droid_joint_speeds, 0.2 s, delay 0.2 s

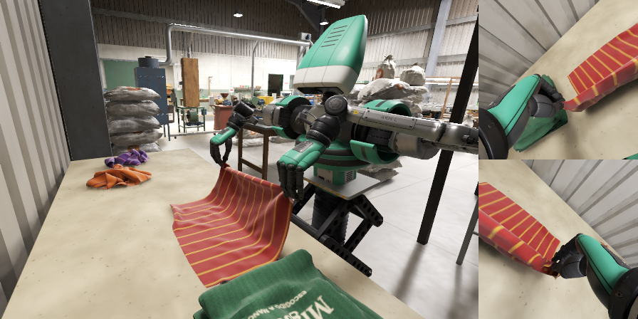R joints 105 75 -87 143 64 -79 67, 408 -185 990, 1 0 -100, 100 5 1, 0, tips 16 40 125, 21 53 126, 3 49 126, -13 47 121, -28 49 109. L joints 115 81 -90 142 73 -79 60, 405 212 1023, 0 1 -100, -100 5 0, 0, tips 14 -45 124, 22 -53 126, 4 -43 124, -13 -47 122, -28 -49 109. Torso joints 227. Base. Camera 771 614 1268, -46 -84 -29, -88 48 1

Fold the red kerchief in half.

[0.07, -0.07, -0.17, -0.17, 0.00, 0.11, -0.08, 1.00, 0.000, 0.000, 0.000, 0.000, 0.000, 0.000, 0.000, 0.000, 0.000, 0.000, 0.000, 0.000, 0.000, 0.000, 0.000, 0.21, -0.15, -0.37, -0.20, -0.04, 0.13, 0.00, 1.00, 0.000, 0.000, 0.000, 0.000, 0.000, 0.000, 0.000, 0.000, 0.000, 0.000, 0.000, 0.000, 0.000, 0.000, 0.000, 0.002, 0.000, 0.000, 0.00]
